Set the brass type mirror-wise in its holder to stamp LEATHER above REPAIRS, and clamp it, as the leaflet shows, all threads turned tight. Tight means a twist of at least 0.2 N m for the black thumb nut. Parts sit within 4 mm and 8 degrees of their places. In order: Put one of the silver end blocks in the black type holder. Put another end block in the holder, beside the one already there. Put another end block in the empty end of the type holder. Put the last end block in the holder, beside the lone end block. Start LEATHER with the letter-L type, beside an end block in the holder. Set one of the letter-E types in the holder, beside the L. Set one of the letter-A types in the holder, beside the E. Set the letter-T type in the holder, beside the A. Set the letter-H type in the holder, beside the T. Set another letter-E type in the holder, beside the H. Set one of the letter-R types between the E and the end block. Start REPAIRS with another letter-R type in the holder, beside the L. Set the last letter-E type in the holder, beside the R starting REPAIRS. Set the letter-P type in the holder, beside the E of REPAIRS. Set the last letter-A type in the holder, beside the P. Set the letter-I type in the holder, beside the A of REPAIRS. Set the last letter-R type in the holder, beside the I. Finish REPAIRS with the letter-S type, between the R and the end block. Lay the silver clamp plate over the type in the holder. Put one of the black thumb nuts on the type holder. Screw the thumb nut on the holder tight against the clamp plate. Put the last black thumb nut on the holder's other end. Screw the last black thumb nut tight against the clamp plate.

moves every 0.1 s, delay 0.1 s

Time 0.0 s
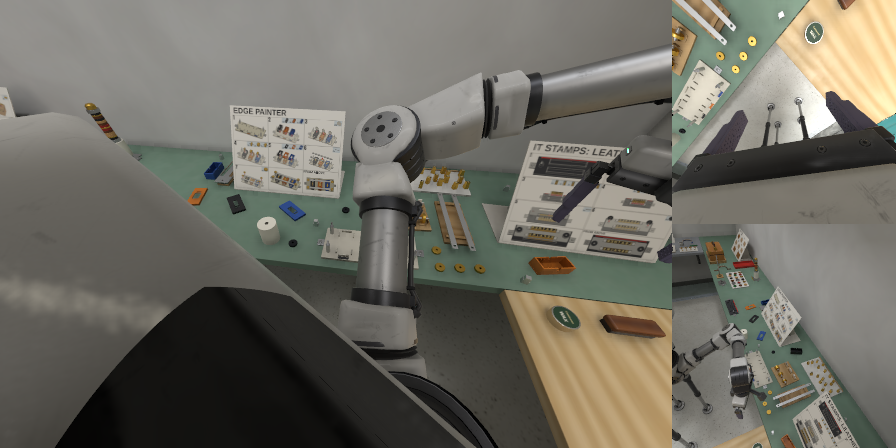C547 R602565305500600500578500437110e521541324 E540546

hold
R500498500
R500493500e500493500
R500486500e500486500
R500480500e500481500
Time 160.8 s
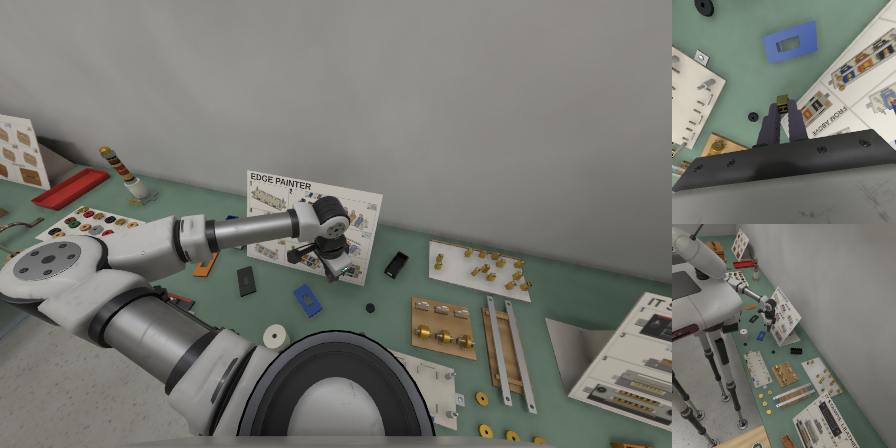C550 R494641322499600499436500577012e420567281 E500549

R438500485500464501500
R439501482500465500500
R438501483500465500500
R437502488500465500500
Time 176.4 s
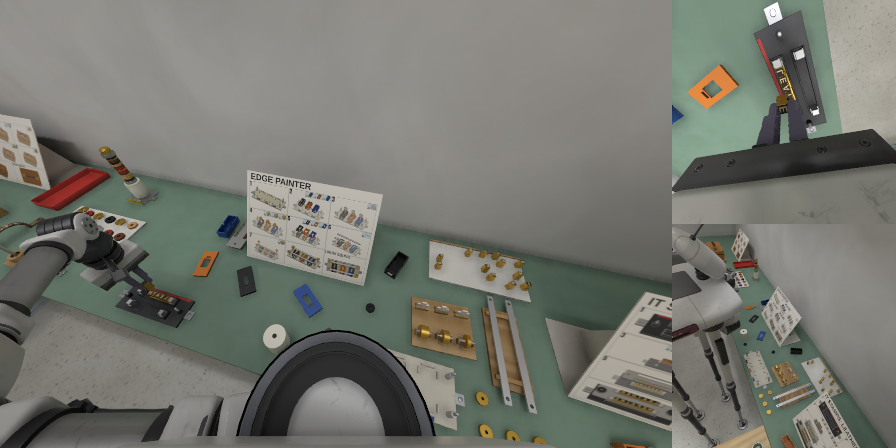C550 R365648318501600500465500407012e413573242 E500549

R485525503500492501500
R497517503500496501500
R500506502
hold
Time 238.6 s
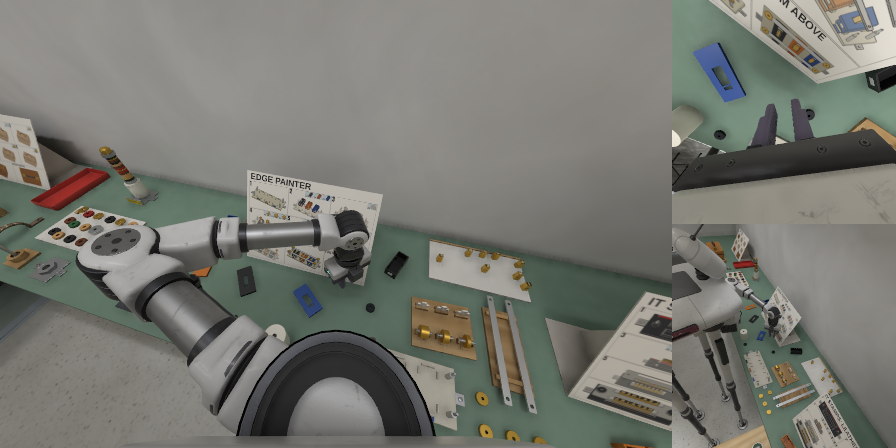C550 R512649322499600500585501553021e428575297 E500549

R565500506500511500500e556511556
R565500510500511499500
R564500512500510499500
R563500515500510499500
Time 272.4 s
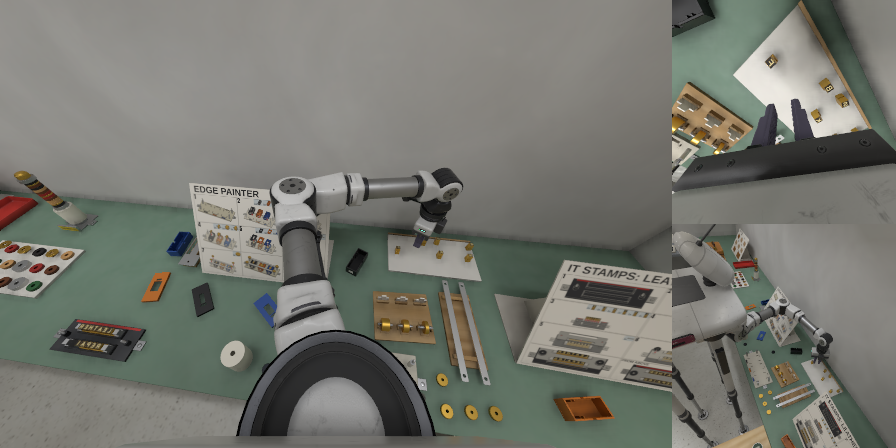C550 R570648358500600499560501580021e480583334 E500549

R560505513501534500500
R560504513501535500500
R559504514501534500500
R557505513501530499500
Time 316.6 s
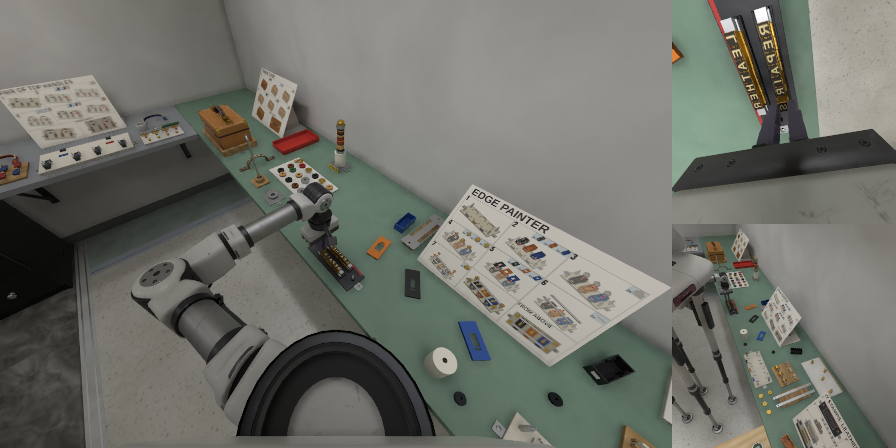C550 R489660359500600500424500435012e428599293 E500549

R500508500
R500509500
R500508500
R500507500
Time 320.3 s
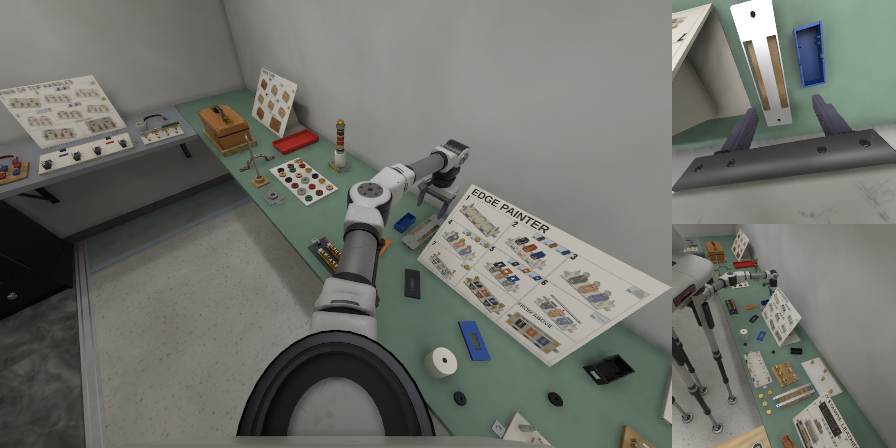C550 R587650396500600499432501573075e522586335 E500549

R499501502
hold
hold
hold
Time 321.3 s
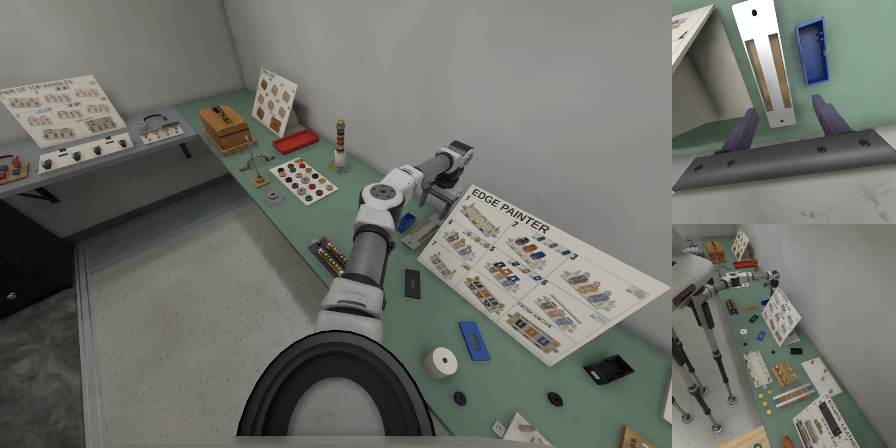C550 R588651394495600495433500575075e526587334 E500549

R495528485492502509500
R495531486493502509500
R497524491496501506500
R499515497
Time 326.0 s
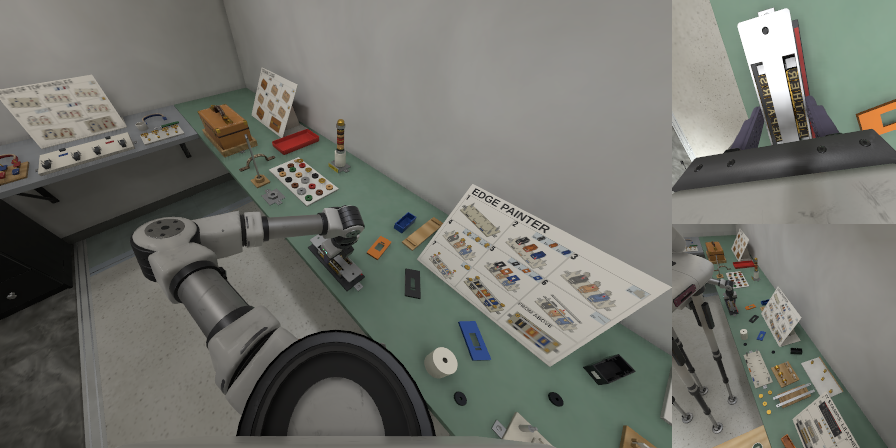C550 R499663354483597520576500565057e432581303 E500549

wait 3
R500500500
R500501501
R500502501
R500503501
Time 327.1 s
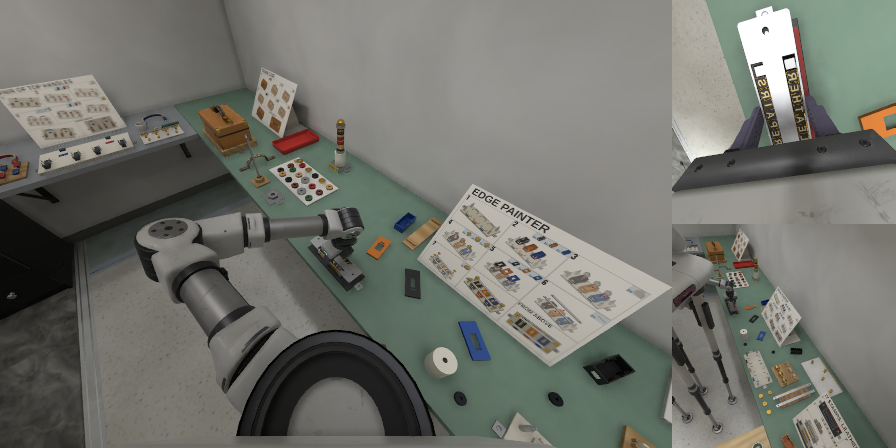C550 R499665354483597520576500565057e433582304 E500549

hold
hold
hold
R500501499
R500503499
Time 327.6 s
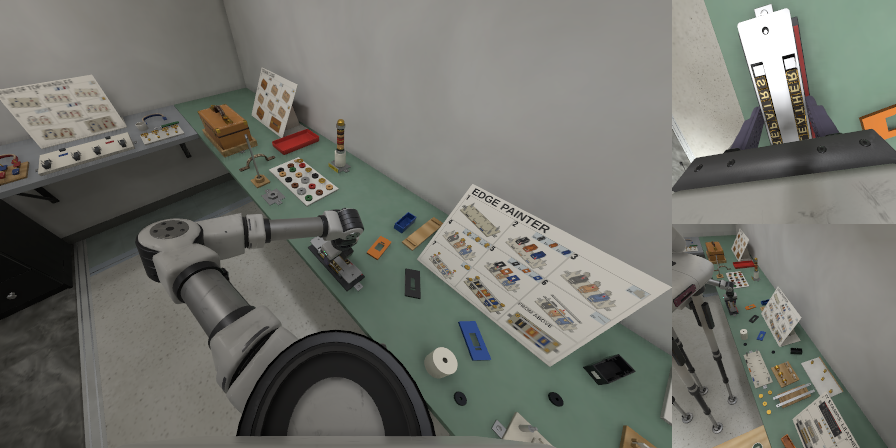C550 R499666354483597520576500565057e433582304 E500549

R500504500
R500504500
R500503500
R500502500
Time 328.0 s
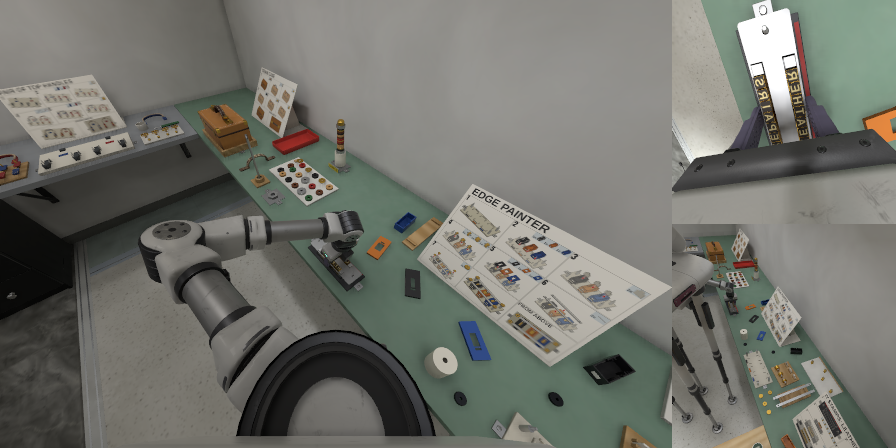C550 R499668354483597520576500565057e433583304 E500549

hold
hold
R500500500500501500510
hold
hold
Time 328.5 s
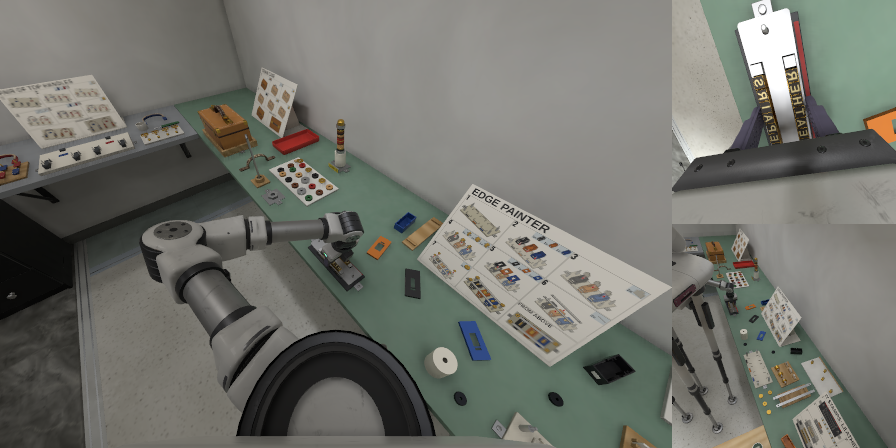C550 R499668354483597520576500564057e433584304 E500549

hold
hold
hold
hold
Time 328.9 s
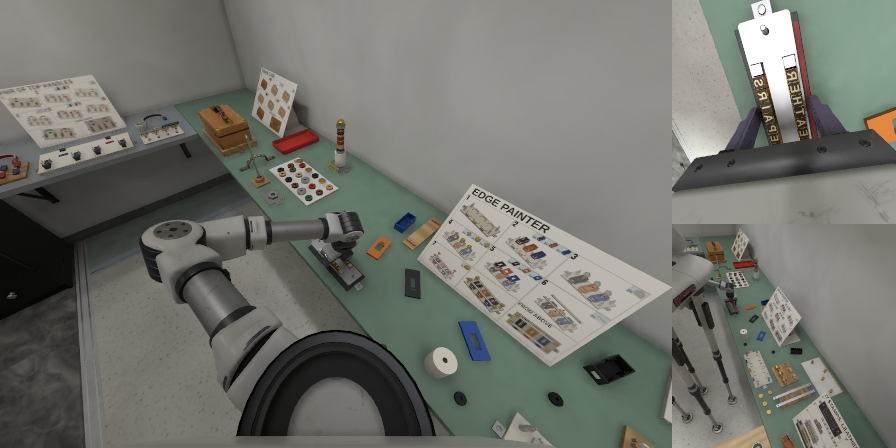C550 R499668354483596520577500564067e433584304 E500549

hold
R501482499500499500474
R506464496e498483499
R524462485499499499500e506488508
R542471473498498498500
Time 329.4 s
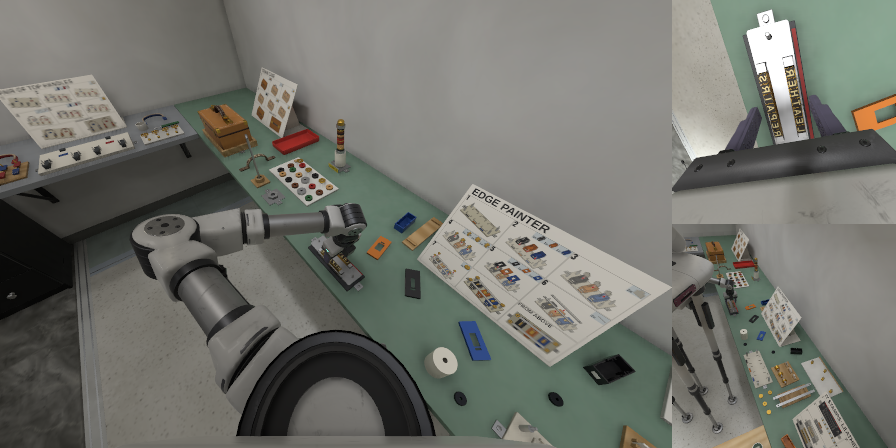C550 R502658353483597520576500565067e433580304 E500549

R553481466496498497500
R556488463495498497500
R555491461496497497500
R554490460496497496500
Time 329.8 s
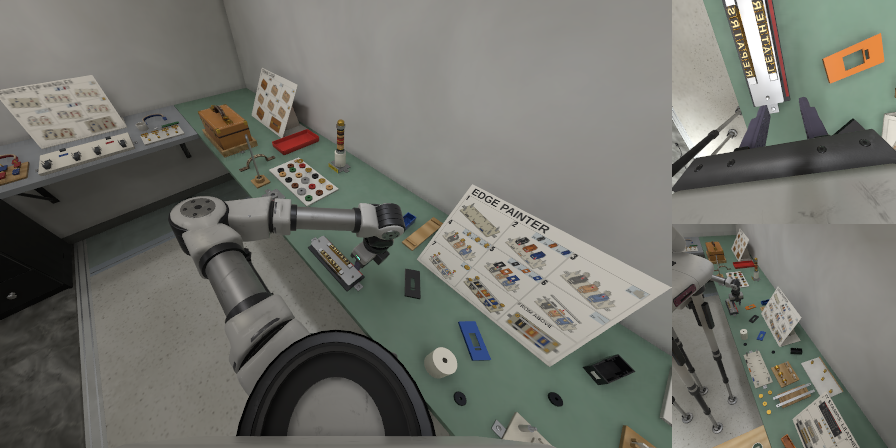C550 R525651338486598514574500567041e443579314 E500549

R553490458496497496500e542511528
R551489456496497496500e546512526
R548489454496497497500
R545489451496497497500
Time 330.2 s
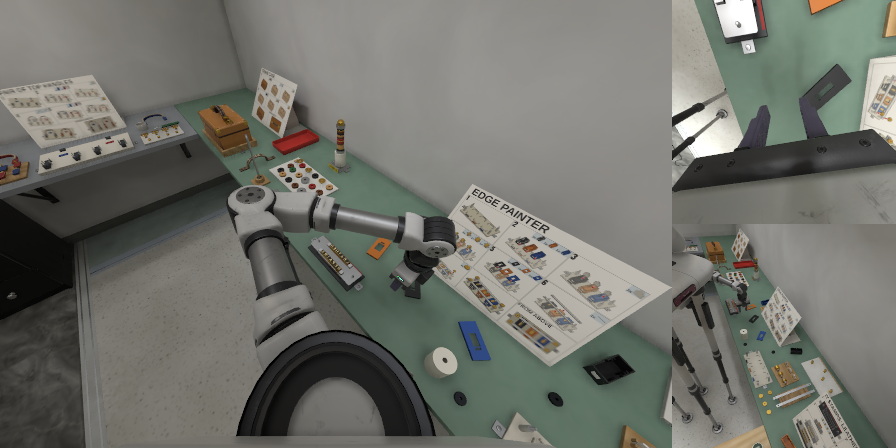C550 R548646320491599509570500571041e461583327 E500549

R540489447496497496500
R536490444496497496500
R531493440496497496500e553509510
R526498438496496496500e555513505
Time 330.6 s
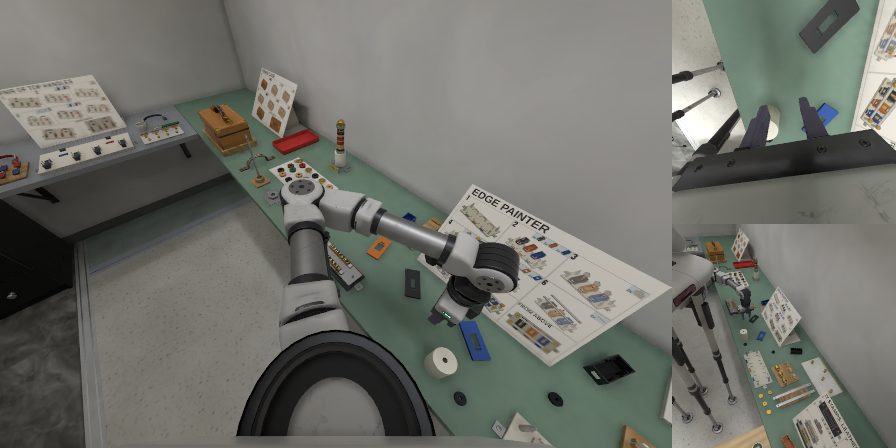C550 R566641296496600504567500574041e485585335 E500549

R518506437497497497500e556513501
R512514437498497498500e559514496
R508525443e555518492
R506533453499498499500e545523489
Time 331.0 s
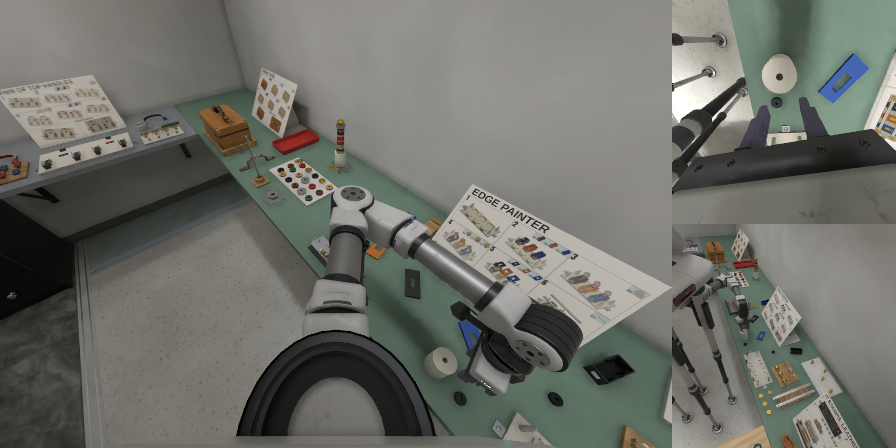C550 R573645269500600501563500577041e511590336 E500549

R503536473
R500532491499499500500
R500519500
R500506501
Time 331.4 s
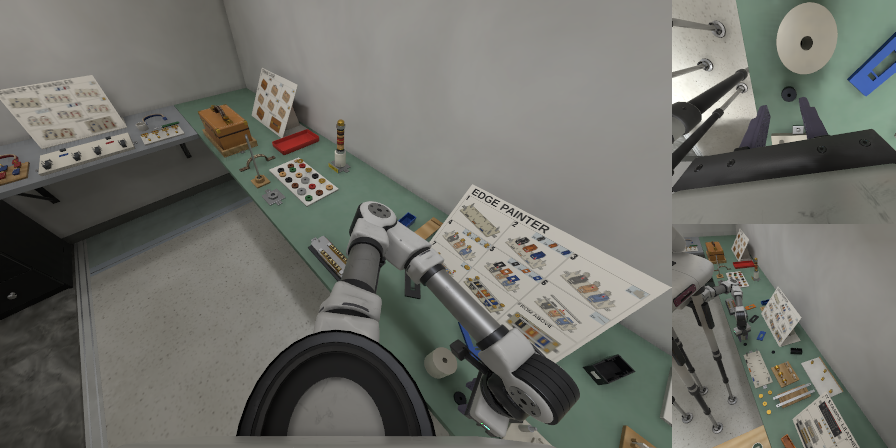C550 R574660259500600500562500578041e523599333 E500549

hold
hold
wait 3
R504513502
R507525503
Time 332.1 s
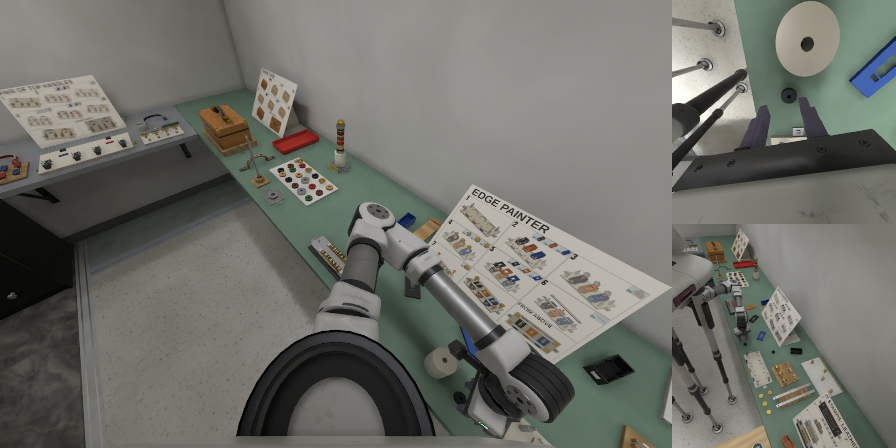C550 R575660260500600500562500578041e522600333 E500549

R505523502
R502514501
R500510500
R500510500
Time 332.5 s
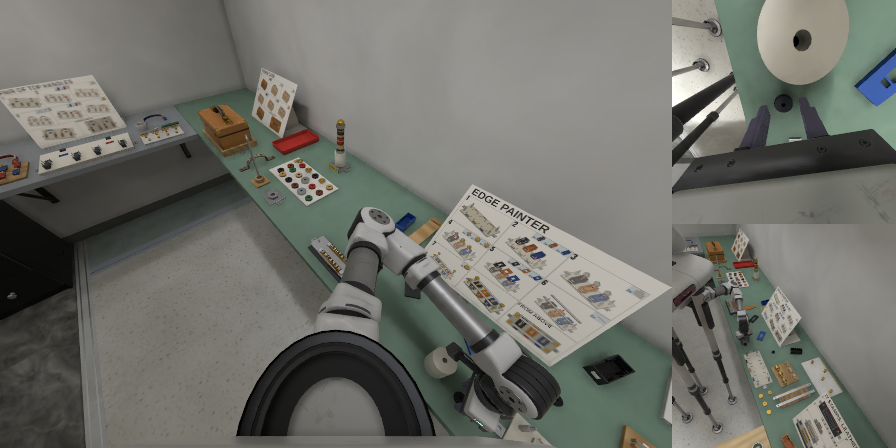C550 R577669260500600500562500578041e522603332 E500549

R500508500
R500505500
hold
hold
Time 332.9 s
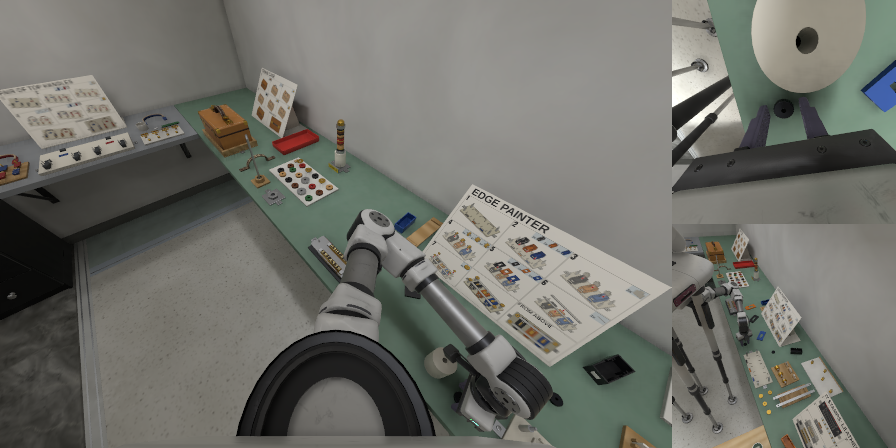C550 R577672261500600500562500578041e522604332 E500549

R500500500500500500460
R500500500500500500460
R500500500500500500460
hold
R500500500500500500472
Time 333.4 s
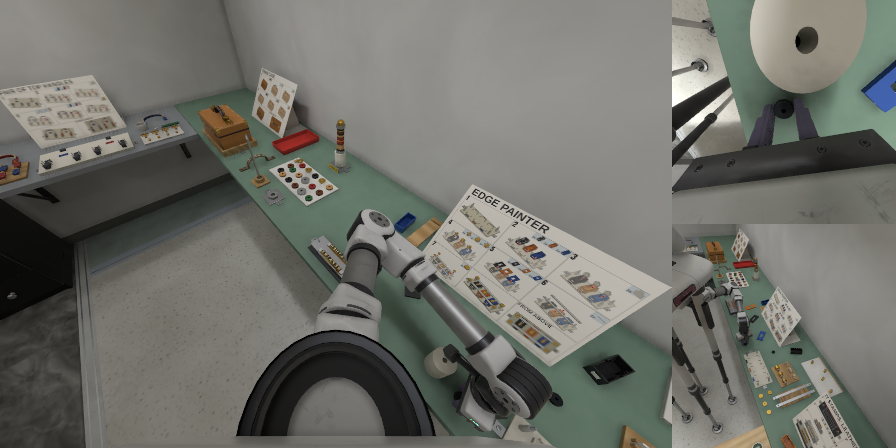C550 R577672261500600500562500578026e522604332 E500549

hold
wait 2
R500482500500497500500
R500464500500491500500e500492502
R499452501500480500500
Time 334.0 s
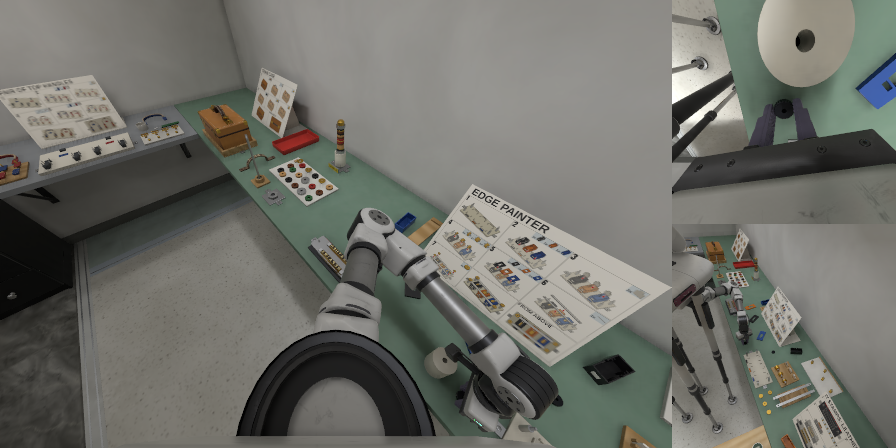C550 R577667260500600500559500581026e522603332 E500549

R499447503500469500500
R498451511500464501500
R497461520500463501500e487472508
R496476529500462500500e473472510
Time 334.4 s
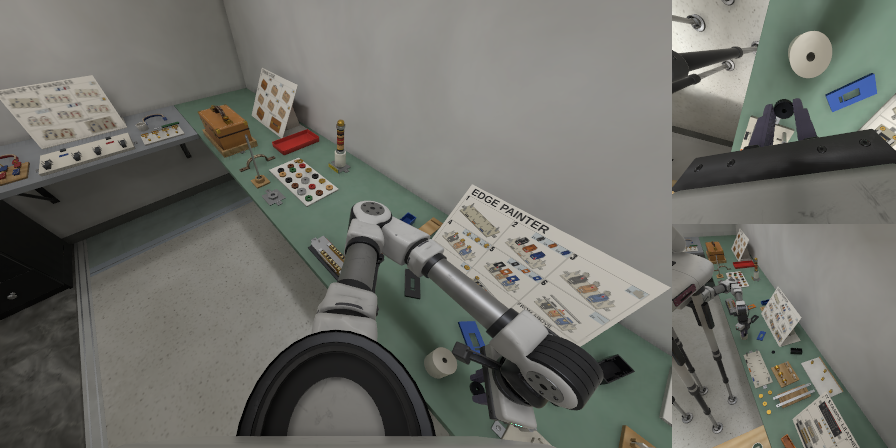C550 R576646264500600500517500599026e521599333 E500549

R494490535500462500500
R491499537500462501500
R488503536500463501500
R484504532500463500500
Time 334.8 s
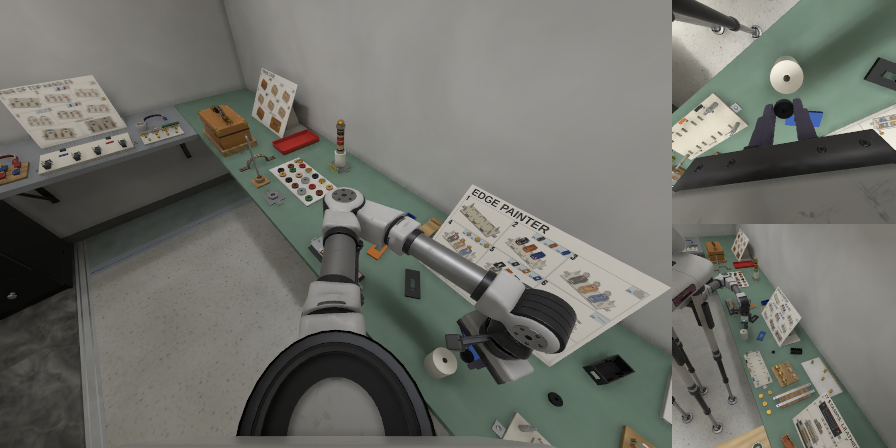C550 R573642279500600500460500592026e506592336 E500549

R481504529500463500500
R478504526500463500500e459508493
R477504525500463500500e459507491
R477503524500463500500e461506489
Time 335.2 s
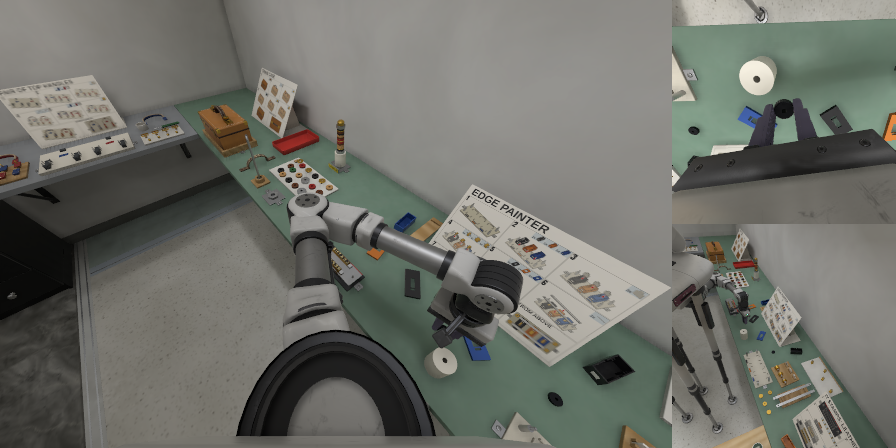C550 R564644291500600499417501556026e487594335 E500549

R477503524500463501500e463506488
R477503525500463501500
R477503526500463500500
R478502526500463500500
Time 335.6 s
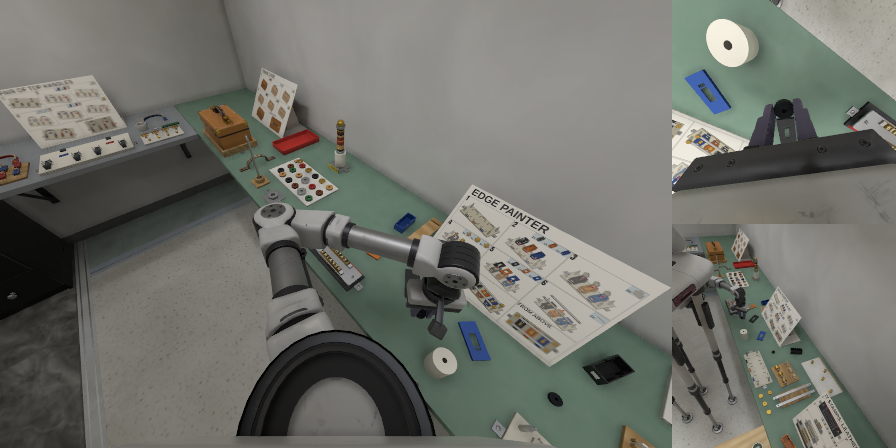C550 R553645302500600500400500502026e470597329 E500549

R478502527500463501500
R477504527500463501500
R476506527500463500500e471510479
R474508526500463500500
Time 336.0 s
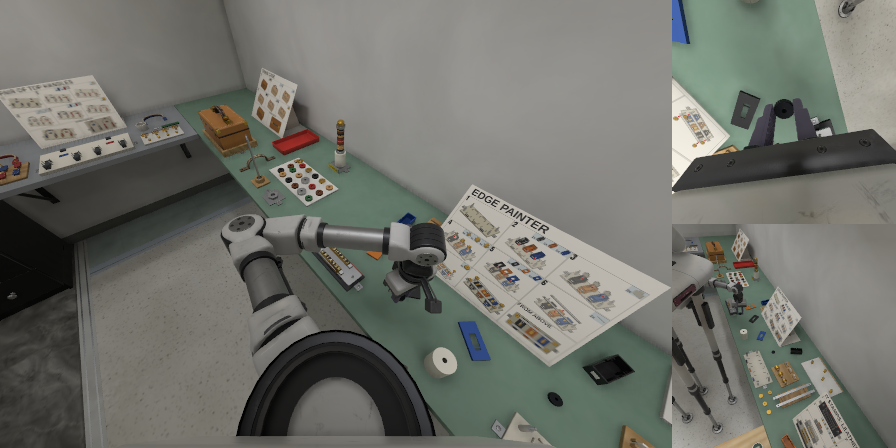C550 R543647313500600500415500448026e455598321 E500549

R473510526500463500500
R471513527501463501500
R469515527500463501500
R466518527500464500500
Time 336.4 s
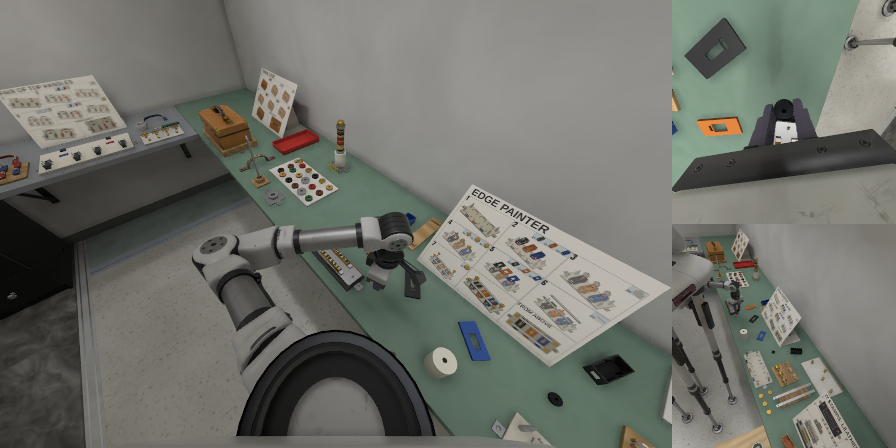C550 R530652325500600500456500410026e444603311 E500549

R465520527500467500500
R470518522500474500500
R478515517501482500500
R488508509501491501500
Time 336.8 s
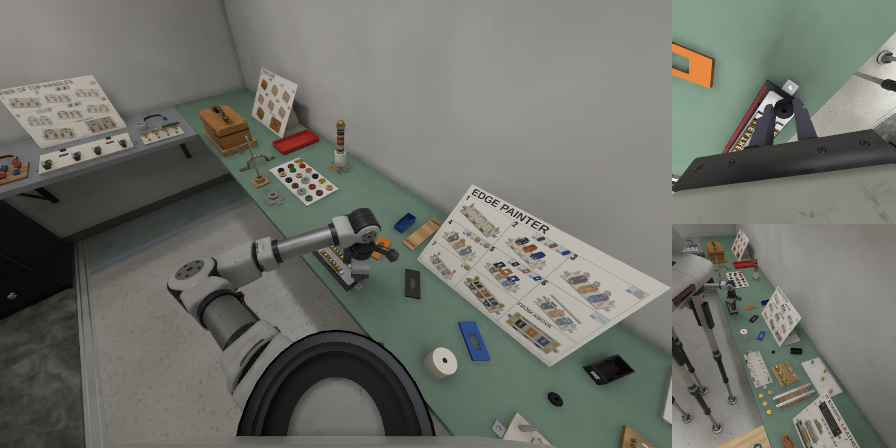C550 R517660335500600499500499400026e435607299 E500549

hold
R500500500500500500500
hold
hold
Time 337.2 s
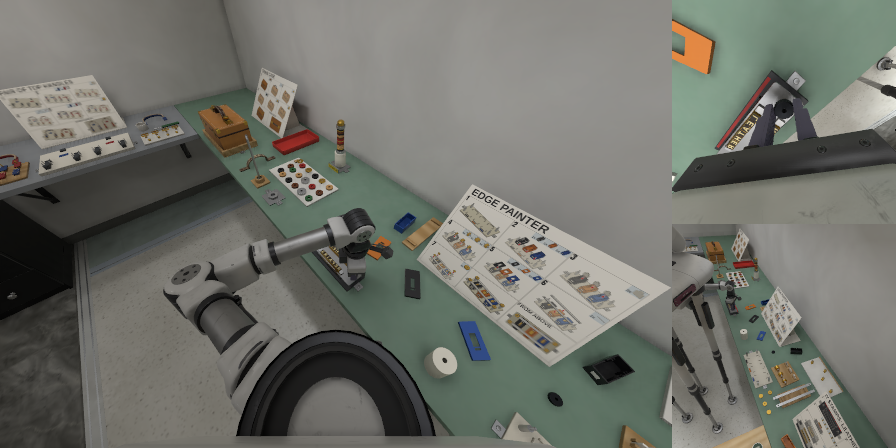C550 R515661336500600500505500400026e434608297 E500549

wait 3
R501502500
R501504499
R501504499
R500503500
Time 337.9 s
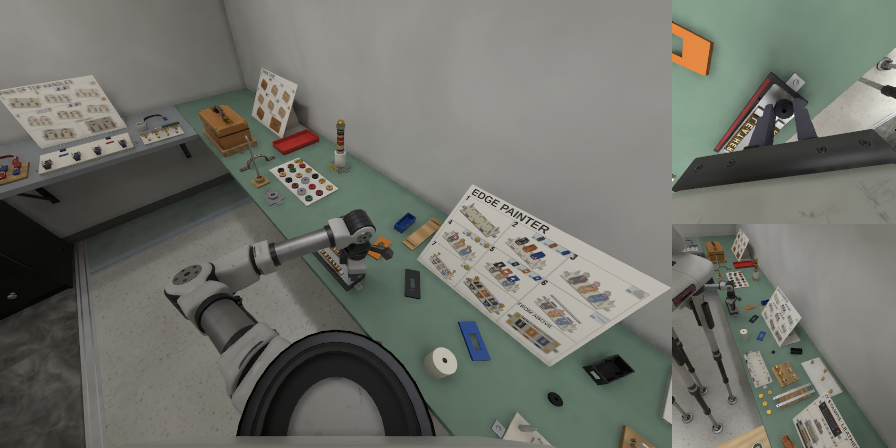C550 R515663336500600500505500400026e434608297 E500549

R500503501
R500504500
R500504500
R500504500
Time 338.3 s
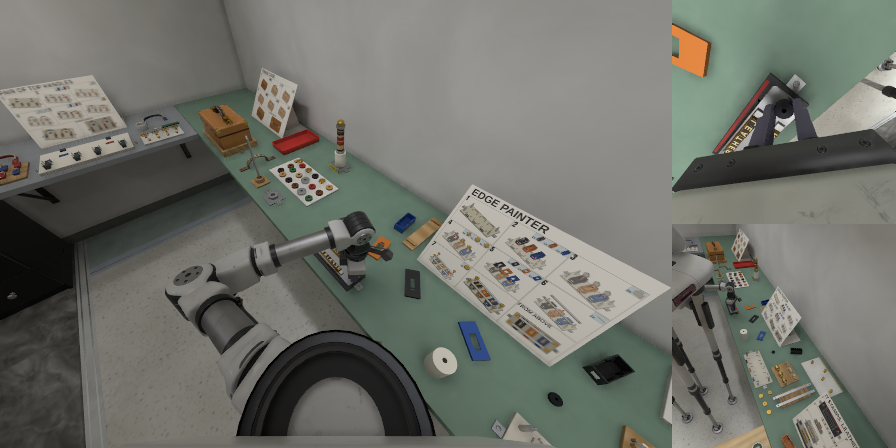C550 R515664336500600500505500400026e434609297 E500549

R500504500
R500503500
hold
hold
R500502500500524500500e499494502
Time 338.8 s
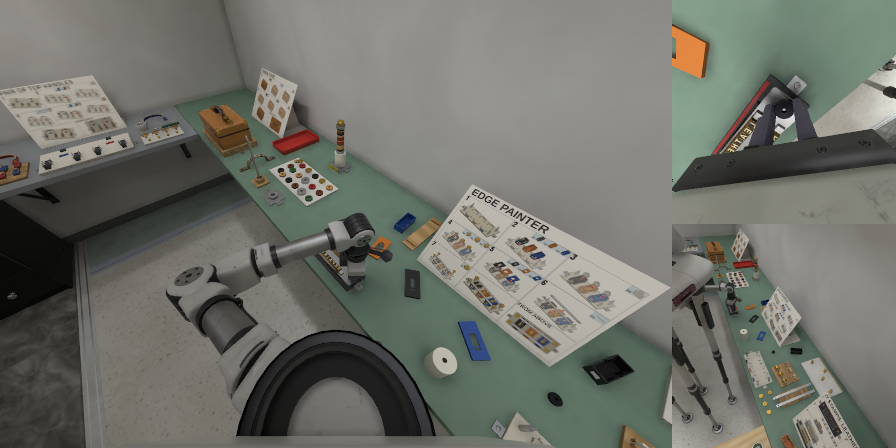C550 R515665336500600500505500400026e434610297 E500549

R500502500500549500500
R500502500500558501500
R500502500501559501500
R500501500500559500500e498481506
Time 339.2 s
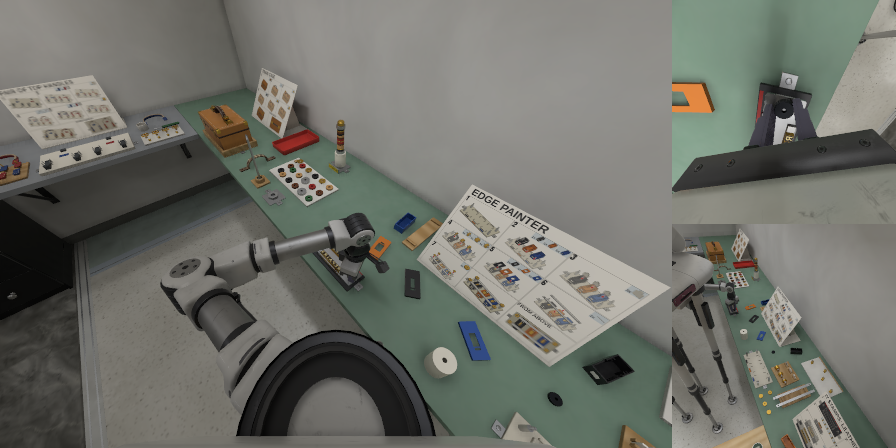C549 R515665336500600500450500413026e433603299 E500549

R500501500500559500500
R500501500501558500500
R500501500501558500500
R501501500500558500500
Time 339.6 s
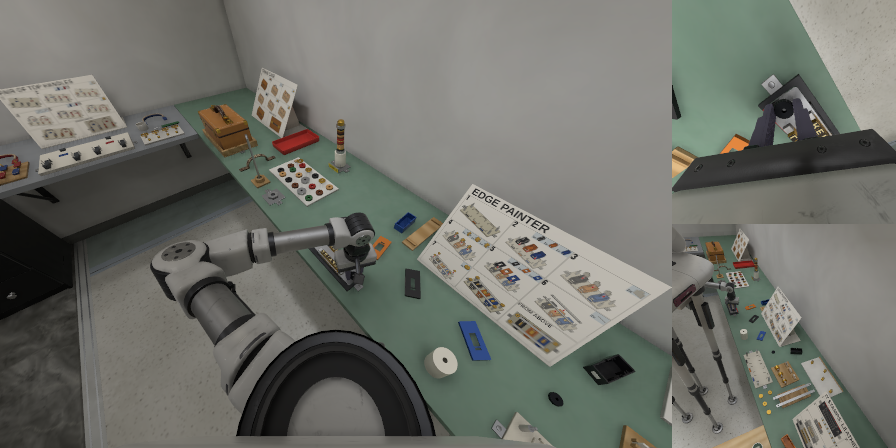C550 R515665336500600500401500484026e433594302 E500549

R501501500500559500500
R501501500500559500500e503487505
R501501500501558500500
R501501500501558500500
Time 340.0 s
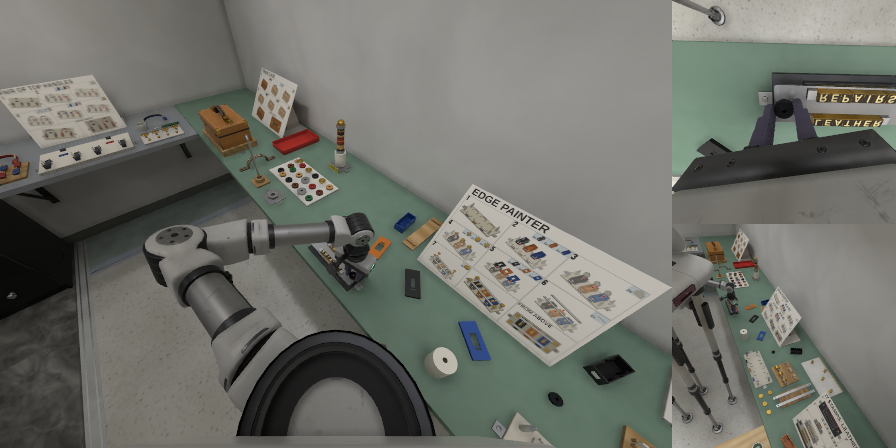C550 R515665336500600500425500566026e433586304 E500549

R501501500500558500500
R501501499500558500500
R501501499501558500500
R501501499500559500500e504489504
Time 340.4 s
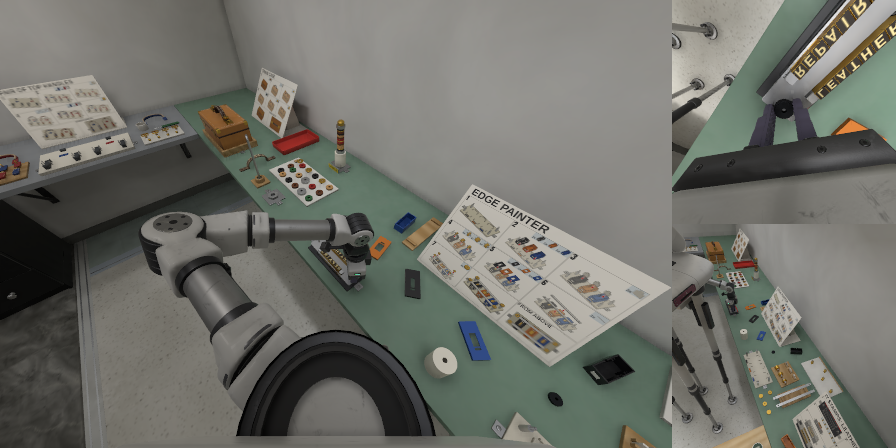C550 R515665336500600500503500600026e434579306 E500549

R501501499500559500500
R501501499500558500500
R501501499500558500500
R501501499500558500500e504493503
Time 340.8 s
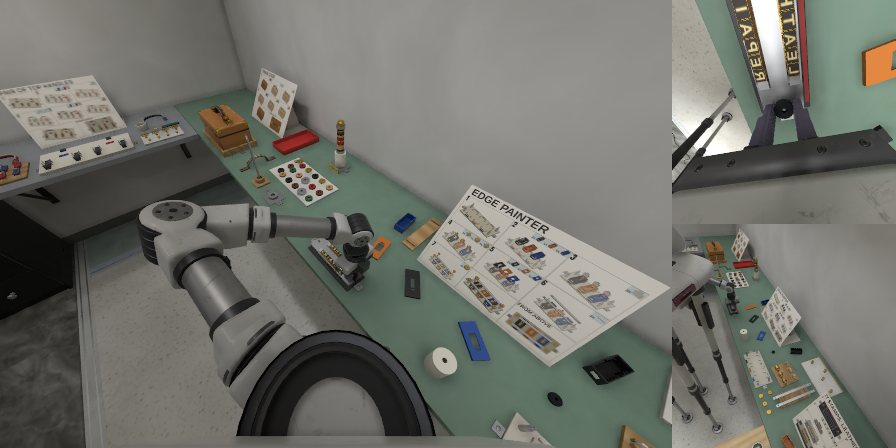C550 R515666336500600500579500561026e436574307 E500549

R501501499500558501500
R501501499500559500500
R501501499500559500500
R501501499501558500500
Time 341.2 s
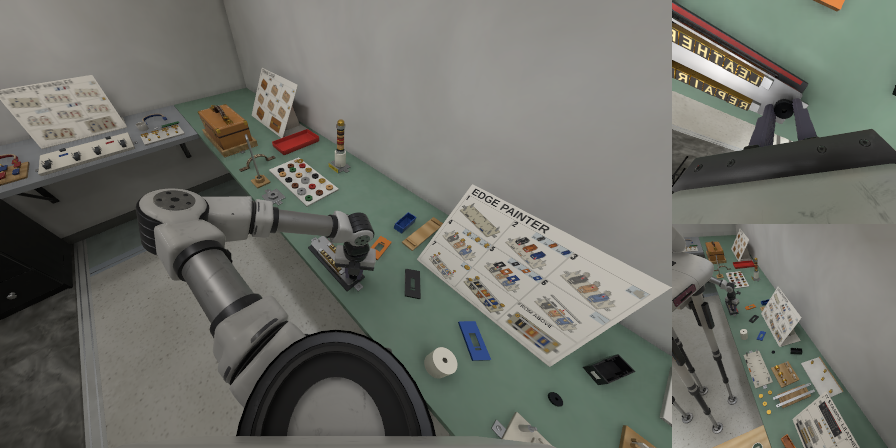C550 R515665336500600500597500478026e438569309 E500549

R501501499501554500500
R501501499500534500500
hold
R501501499500502500500
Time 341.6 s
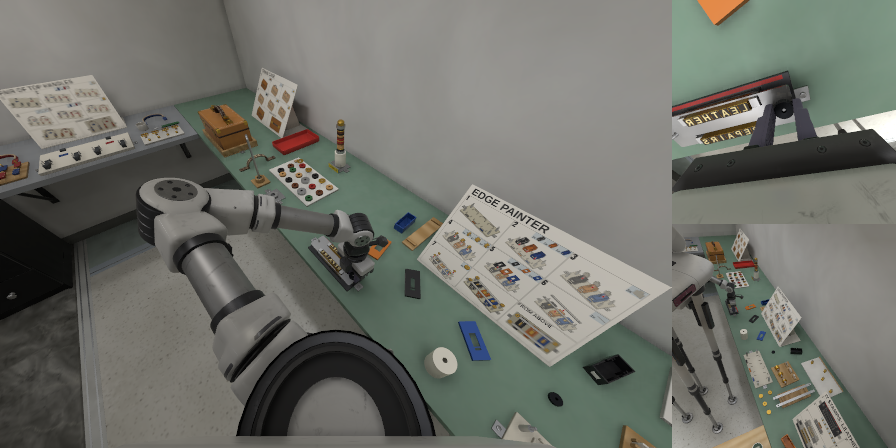C550 R515665336500600500558500419025e439565310 E500549

hold
R501501499500500500510
R501501499500499500507
hold
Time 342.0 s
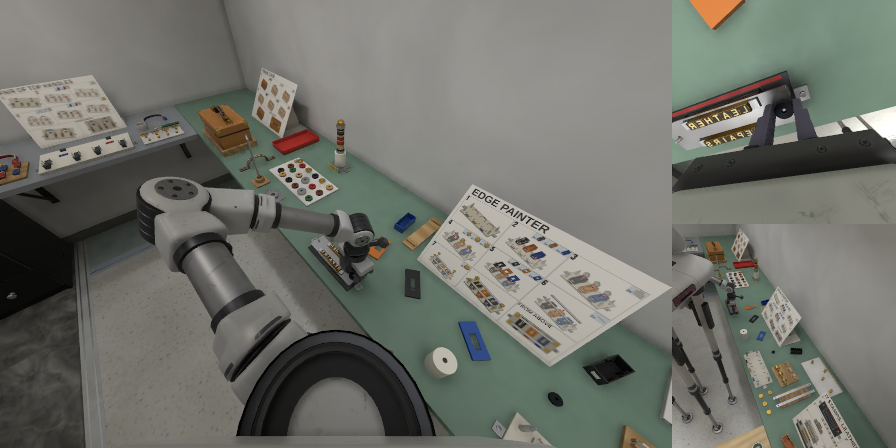C550 R515665336500600500556500417025e440565310 E500549

R500500500
R499500500500496500500
R499500500500476500500
R500500500499454500500e496511498
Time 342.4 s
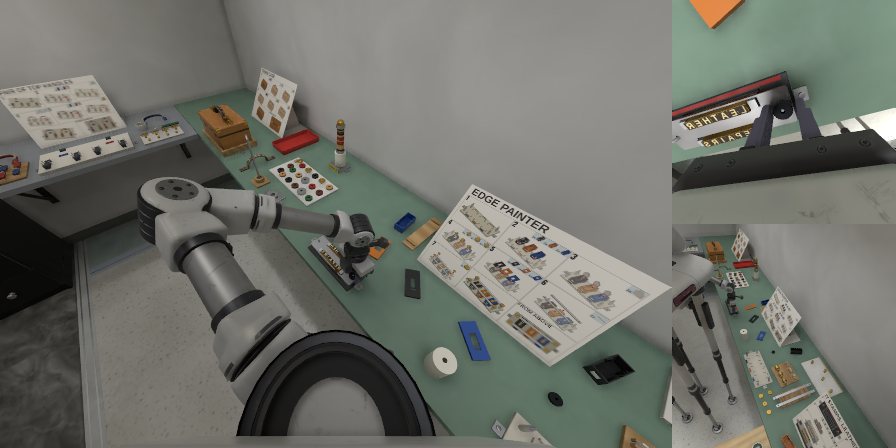C550 R515666336500600500559500419032e440565310 E500549

R501501500499444500500
R500501500500442500500
R500501500500442500500
R500501500500442500500
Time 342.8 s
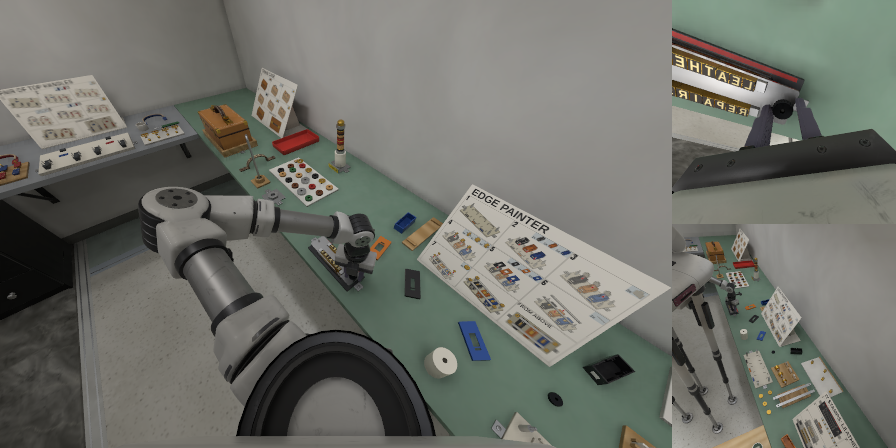C550 R515666336500600500599500483032e438570309 E500549

R500501500500442500500e494513496
R500500500500442499500
R500500500500442499500
R500500500500442500500
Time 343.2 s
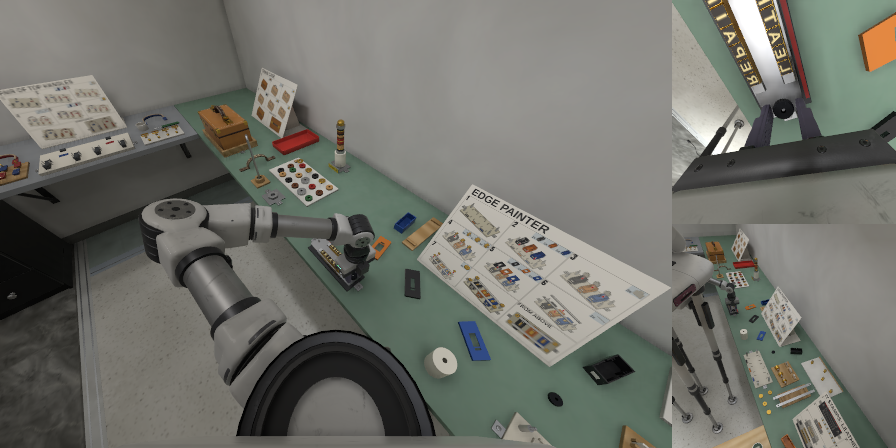C550 R515666336500600500576500565032e436575307 E500549

R500500500499442500500
R500500500499442500500e495517495
R500500500500442500500
R500500500500442500500
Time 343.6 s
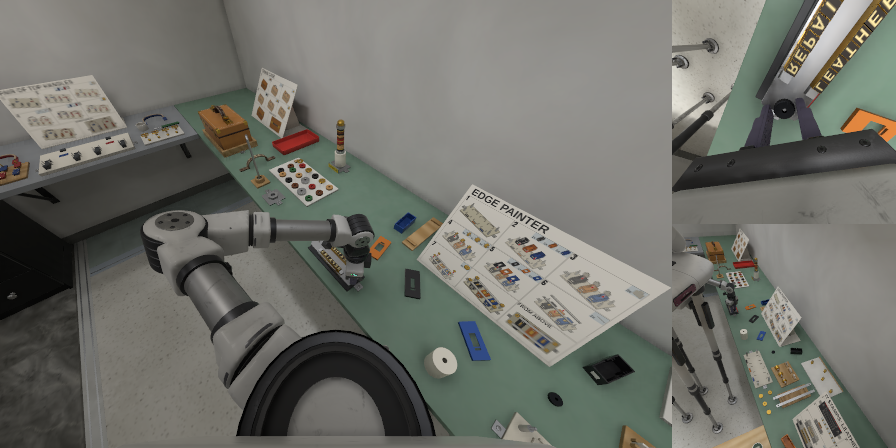C550 R515666336500600500498500600032e434581306 E500549

R500500500500442500500
R500500500500442500500
R500500500500442500500
R500500501500442500500e497519494
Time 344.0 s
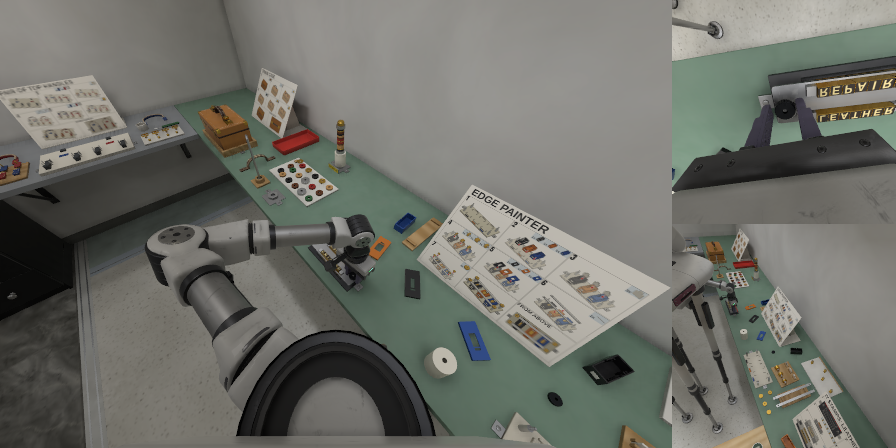C550 R515666336500600500422500562032e433588304 E500549

R499501501500442500500
R500501500500442500500
R500500500500442500500
R500500499500442499500e501523492
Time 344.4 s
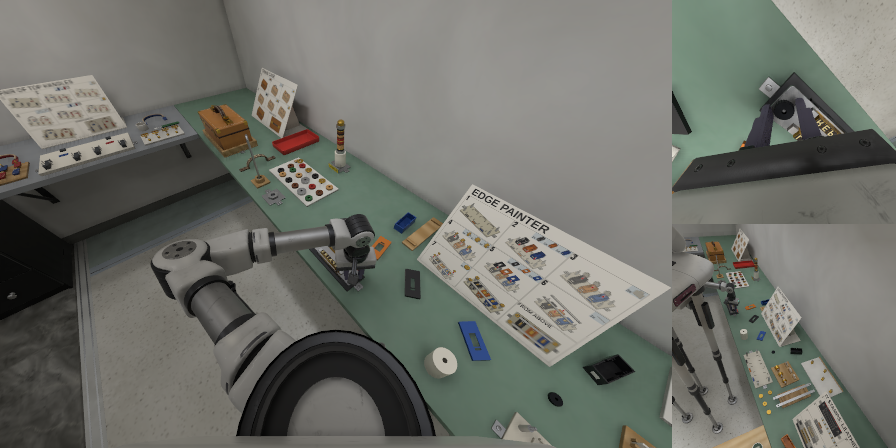C550 R515666336500600500402500479032e433596302 E500549

R500500500500442500500
R500500500499442500500
R500500500499442500500
R500500500500446500467
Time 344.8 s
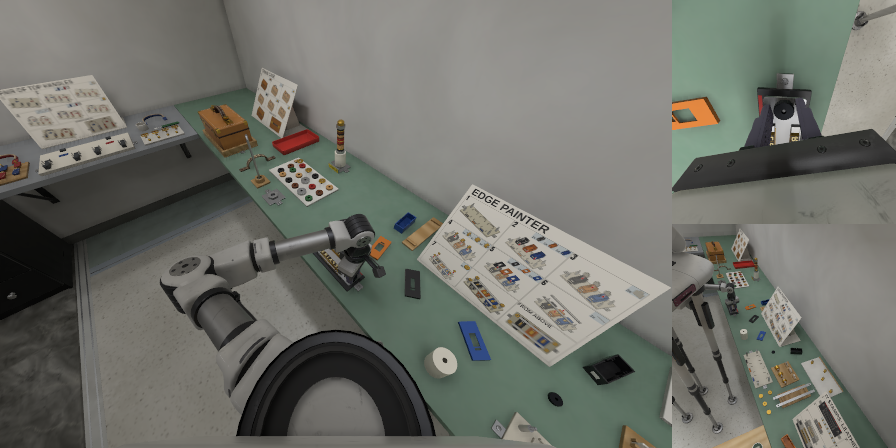C550 R515666336500600500454500411032e433605298 E500549

R500500500500466500500
hold
hold
hold
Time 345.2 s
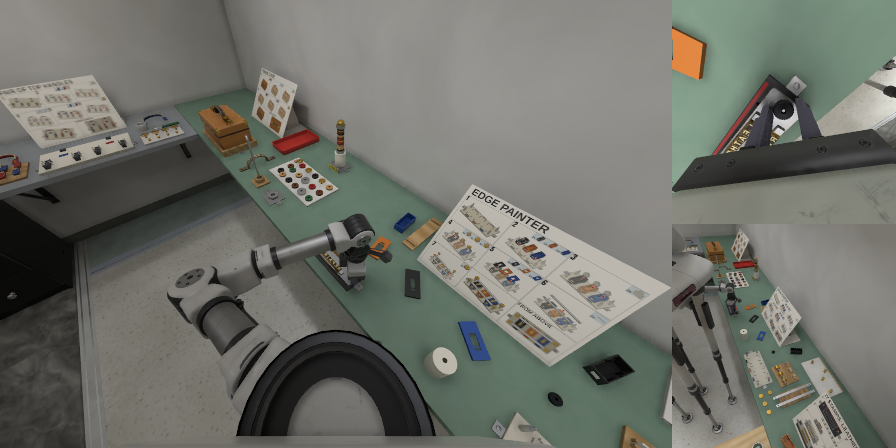C550 R515666336500600500504500400029e434611296 E500549

R500500500500500500500
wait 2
R500500500500525500500e499493503
R500500500500550500500
R500500500501558500500
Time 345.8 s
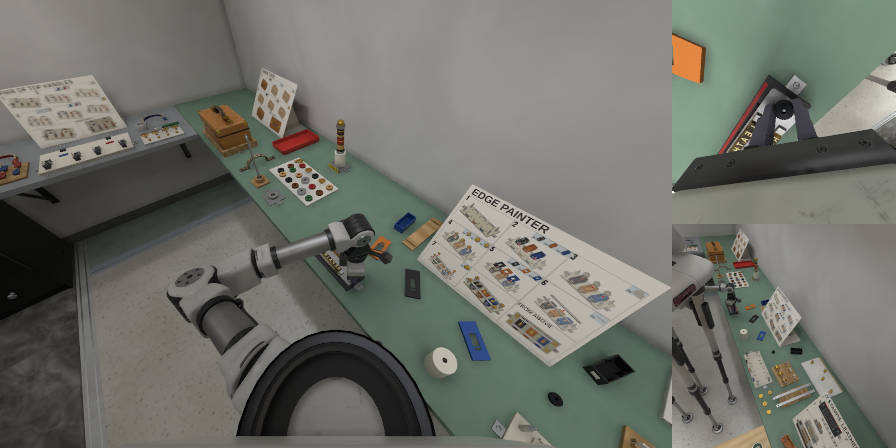C550 R515666336500600500489500401026e434609297 E500549

R500500500501559500500
R500500500501559500500
R500500500501559500500e500481506
R500500500501559500500
